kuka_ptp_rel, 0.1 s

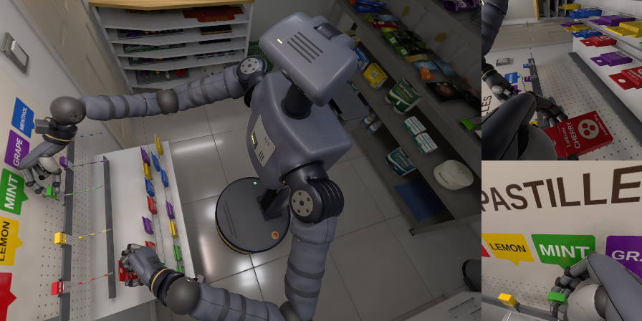R joints 64 15 -32 72 54 -68 49, 718 -31 349, 2 71 -70, 100 -3 0, 7, tips 15 34 124, 23 56 125, 6 56 125, -10 42 56, -22 42 51. L joints 26 50 -21 115 70 -51 -77, 577 214 244, 82 -1 -57, 1 100 0, 47, tips 15 -16 124, 24 -78 125, 6 -78 125, -11 -43 56, -22 -41 51. Torso joints 739. Base. Camera 346 311 948, -23 -42 -88, -94 31 9

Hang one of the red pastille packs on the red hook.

R: PTP_REL {A1 -0.11, A2 -0.02, A3 0.01, A4 -0.14, A5 0.01, A6 0.16, A7 -0.15}
R: GRIP(0.0)
L: PTP_REL {A1 0.21, A2 -0.19, A3 -0.15, A4 -0.40, A5 0.07, A6 0.00, A7 -0.28}
L: GRIP(32.0)
